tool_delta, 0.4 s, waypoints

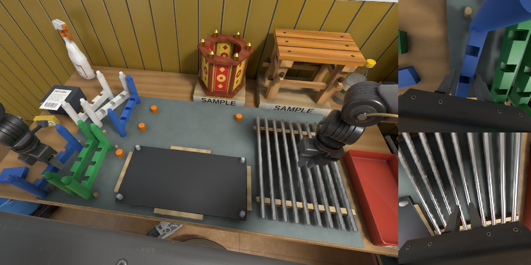R 365 599 296, 0 100 0, 99 0 -14, 20. L -531 643 316, 5 100 -2, 95 -5 -32, 44. Base. Head 9 54. Camera 717, 0 81 58, 100 0 0

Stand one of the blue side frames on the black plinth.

R500500500 L500500499500500500463 B500500500
